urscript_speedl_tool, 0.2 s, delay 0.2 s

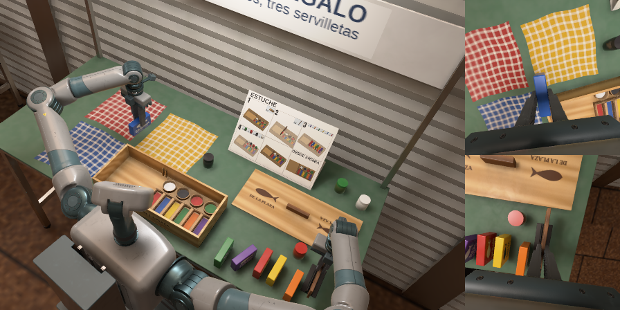R 418 1278 571, 0 100 0, 87 0 -49, 7. L -299 1223 1185, 0 100 0, 80 0 -61, 27. Base. Camera 1390, 6 77 64, 100 -8 0

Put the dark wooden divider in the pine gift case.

speedl(in_tool([0.002, 0.000, -0.056, 0.00, 0.00, 0.00]), a=5) # right
rq_move(247) # right
speedl(in_tool([0.000, 0.000, 0.000, 0.00, 0.00, 0.00]), a=5) # left
rq_move(214) # left
set_base([0.000, 0.000, 0.00])
